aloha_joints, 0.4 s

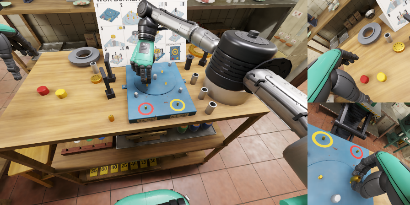R joints 94 6 -82 35 111 -114 -125, 543 -67 73, -2 0 -100, -94 34 2, 10, tips 16 34 124, 24 59 125, 7 58 125, -10 43 56, -22 42 51. L joints 102 72 -80 111 72 -73 41, 543 298 179, 0 0 -100, -100 -1 0, 96, tips 15 12 123, 21 -106 124, 4 -106 125, -13 -107 122, -28 -104 102. Torso joints 218. Base. Head -10 42. Camera 148 -15 422, 61 -12 -78, -17 -99 3
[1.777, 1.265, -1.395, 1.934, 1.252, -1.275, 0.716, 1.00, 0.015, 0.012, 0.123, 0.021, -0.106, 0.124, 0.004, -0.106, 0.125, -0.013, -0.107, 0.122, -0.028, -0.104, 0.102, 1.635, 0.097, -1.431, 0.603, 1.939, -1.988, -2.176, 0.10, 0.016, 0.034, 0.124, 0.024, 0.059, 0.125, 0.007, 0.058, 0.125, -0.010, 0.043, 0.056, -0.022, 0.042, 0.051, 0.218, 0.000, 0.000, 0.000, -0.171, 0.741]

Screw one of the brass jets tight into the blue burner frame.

[1.776, 1.264, -1.395, 1.934, 1.252, -1.275, 0.716, 1.00, 0.015, 0.012, 0.123, 0.021, -0.106, 0.124, 0.004, -0.106, 0.125, -0.013, -0.107, 0.122, -0.028, -0.104, 0.102, 1.632, 0.083, -1.432, 0.579, 1.933, -1.983, -2.187, 0.00, 0.016, 0.054, 0.116, 0.022, 0.050, 0.122, 0.006, 0.046, 0.119, -0.010, 0.043, 0.056, -0.021, 0.041, 0.051, 0.218, 0.000, 0.000, 0.000, -0.171, 0.741]
